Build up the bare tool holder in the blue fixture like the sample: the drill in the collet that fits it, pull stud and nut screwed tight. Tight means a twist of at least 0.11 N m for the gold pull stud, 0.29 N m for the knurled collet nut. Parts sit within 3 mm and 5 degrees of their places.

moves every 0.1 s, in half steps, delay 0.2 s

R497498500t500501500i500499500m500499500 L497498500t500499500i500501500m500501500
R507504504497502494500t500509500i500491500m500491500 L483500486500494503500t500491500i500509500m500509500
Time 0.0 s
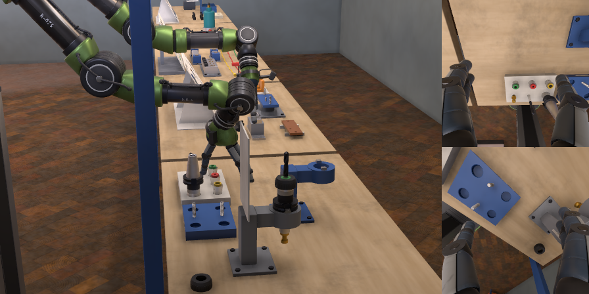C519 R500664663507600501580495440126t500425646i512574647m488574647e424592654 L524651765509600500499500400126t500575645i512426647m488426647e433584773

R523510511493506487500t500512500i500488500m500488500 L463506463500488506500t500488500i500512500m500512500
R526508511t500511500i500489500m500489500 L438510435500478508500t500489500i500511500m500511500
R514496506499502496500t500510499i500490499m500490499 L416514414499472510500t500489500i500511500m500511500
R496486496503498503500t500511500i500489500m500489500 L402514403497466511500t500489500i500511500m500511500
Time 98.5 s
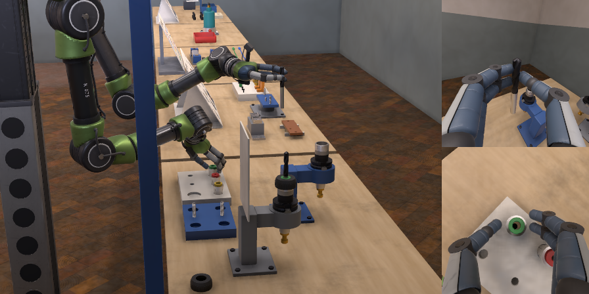C519 R490696761544582536578485439040t500471645i512528646m488528647e408653682 L543615735590507458458500409005t500512644i512490645m488490646e422646784

Rt500504500i500496500m500495500
Rt500503501
Ri500496500m500499500
Rt500506498i500496499m500495498
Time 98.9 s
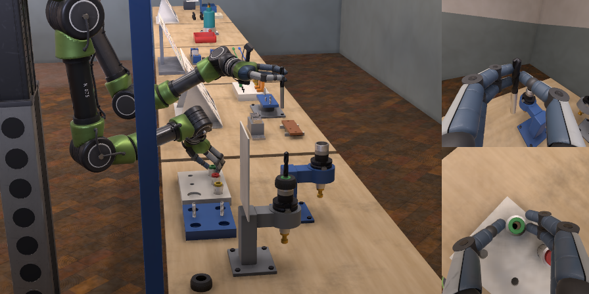C519 R490696761544582536578485439028t500477646i512521646m488523647e408653682 L543615735590507458458500409005t500512644i512490645m488490646e422646784

Rt500516493i500489496m500487495
Rt500523489i500484494m500480493 Lm500512495
Rt500518492i500489496m500481494
Rt500516494i500493498m500479493
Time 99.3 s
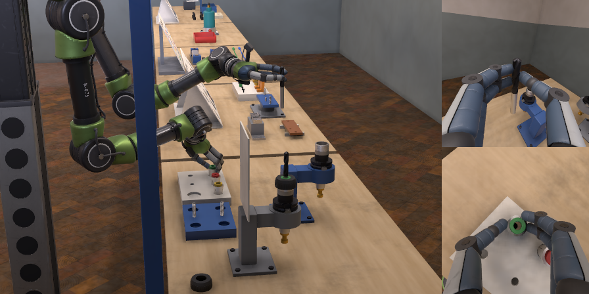C519 R490696761544582536578485439019t500482643i512513644m488523646e408653682 L543615735590507458458500409005t500512644i512490645m488490646e422646784

Rt500513496i500496499m500480494
Rt500508498i500499500m500483495
Ri500499500m500484495
Ri500500501
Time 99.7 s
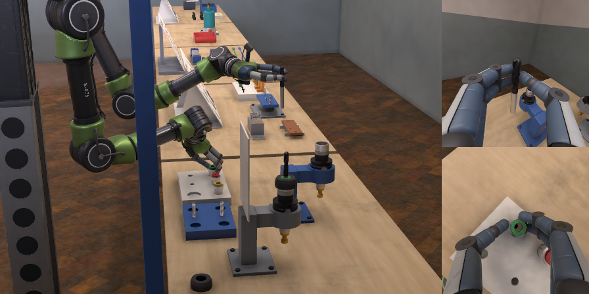C519 R490696761544582536578485439020t500481644i512514644m488523647e408653682 L543615735590507458458500409005t500512644i512490645m488490646e422646784

Rt500508498m500486496
hold
Rt500507498i500500499m500487496
R499496501
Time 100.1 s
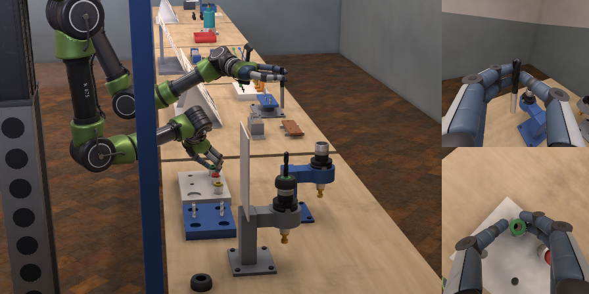C519 R490696761544582536578485439021t500481644i512514645m488523647e408653682 L543615735590507458458500409005t500512644i512490645m488490646e422646784

R499482501t500506498i500501500m500488497
R499460499501500499500
R508434489503502500500t500507498m500487496
R521416470504506501500i500498499
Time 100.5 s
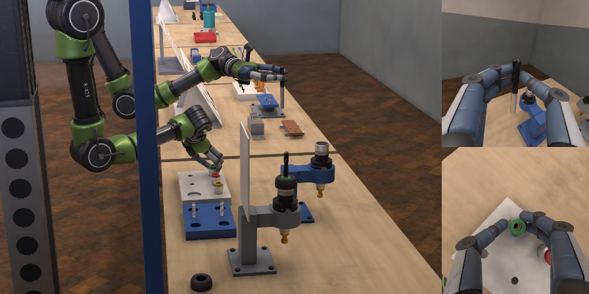C519 R490693761544582537578485439022t500480644i512515645m488523647e408653682 L543615735590507458458500409005t500512644i512490645m488490646e422646784

R548406443507512501500t500509498i500496499m500486496
R572408419511520503500t500510497m500485496
R594416399514526503500
R606424391514530503500m500487496
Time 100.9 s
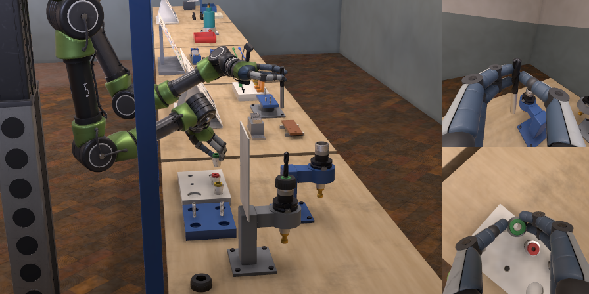C519 R498679753546581537573489433021t500480645i512514645m488523647e410653682 L543615735590507458458500409005t500512644i512490645m488490646e422646784

R614428388513532501500t500509497i500499499m500488496
R618430389510534501500t500508498i500501500m500489497
R621430392507536501500t500507498
R623428396504538499500t500506498m500490497
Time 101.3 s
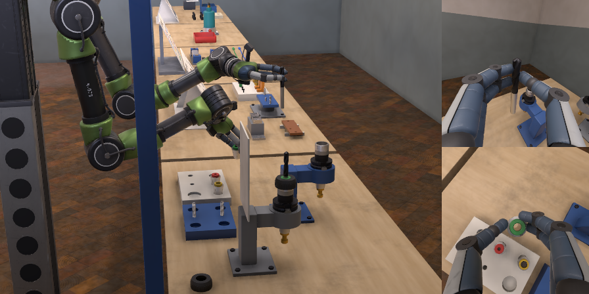C519 R515669738550579535563495422021t500480645i512514644m488523647e419652683 L543615735590507458458500409005t500512644i512490645m488490646e422646784

R623424402501538499500
R624420406499540499500
R626416410494540500500m500489497
R627414415492540500500
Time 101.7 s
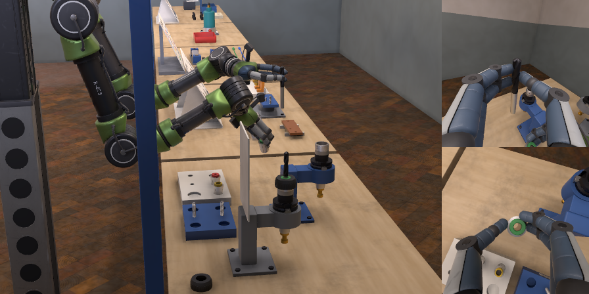C519 R535658722556579526546497411022t500480645i512514645m488523647e433648683 L543615735590507458458500409005t500512644i512490645m488490646e421646784

R628412419487538501500
R626414422486538503500
R619434429484536504500
R603460439484532504500
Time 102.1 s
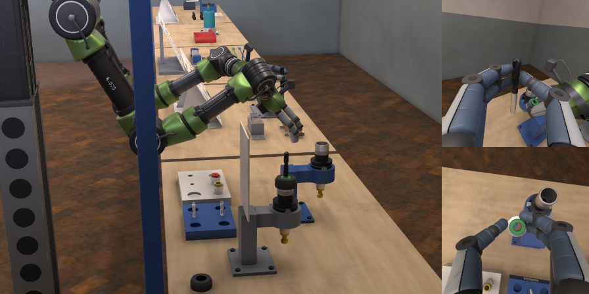C519 R556645709559580510527492404022t500480645i512514645m488523647e452640682 L543615735590507458458500409005t500512644i512490645m488490646e421646784

R569494459489522503500
R537514477
R513518493494506500500
R501512499
